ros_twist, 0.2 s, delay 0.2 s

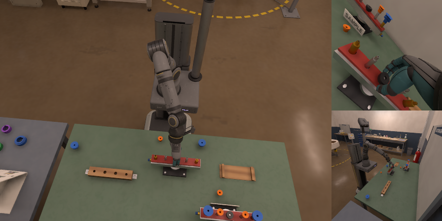R 523 82 113, -1 -1 -100, 100 3 -1, 32, tips 11 17 104, 18 61 105, 3 61 105. Base. Camera 900 58 1109, -54 -5 -84, -11 99 1

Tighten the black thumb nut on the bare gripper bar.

twist: {linear: {x: 0.000, y: 0.000, z: 0.000}, angular: {x: 0.00, y: 0.00, z: 0.00}}
gripper: {position: 0.031}
thumb: {thumb_x: 0.002, thumb_y: 0.008, thumb_z: 0.000}
index: {index_x: 0.000, index_y: 0.000, index_z: 0.000}
middle: {middle_x: 0.000, middle_y: 0.000, middle_z: 0.000}
cmd_vel: {linear: {x: 0.000, y: 0.000}, angular: {z: 0.00}}
